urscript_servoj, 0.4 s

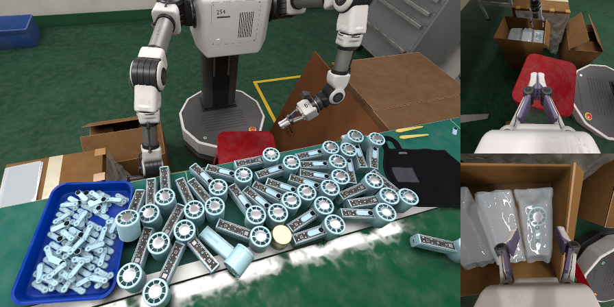R joints 91 19 64 -26 -33 -85, 563 -467 440, -13 -20 -97, -99 4 12, 68. L joints 121 6 105 77 -56 19, 536 98 694, 4 -84 -55, -100 -5 0, 0. Torso joints 432. Camera 1117 -323 1398, -56 20 -80, 27 96 6
servoj([1.5851, 0.3275, 1.1103, -0.4493, -0.5719, -1.4831]) # right
rq_move(75) # right
servoj([2.1036, 0.0994, 1.8261, 1.3442, -0.9803, 0.3277]) # left
rq_move(255) # left
set_torso([0.432])

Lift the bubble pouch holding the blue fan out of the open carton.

servoj([1.3867, 0.3224, 0.8901, -0.3183, -0.5850, -1.5848]) # right
rq_move(254) # left
